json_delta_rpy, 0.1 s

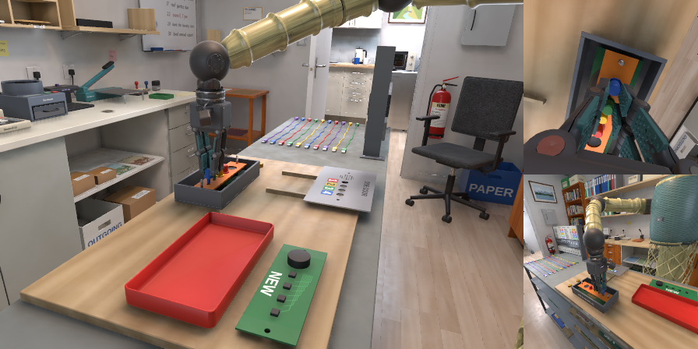R 821 106 94, 0 0 -100, 95 33 0, 15. Camera 235 671 367, 57 -74 -34, -78 -62 3

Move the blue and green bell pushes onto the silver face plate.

{"arm": {"position": {"x": -1.2, "y": -0.6, "z": 10.4}, "grip": 0.12}}
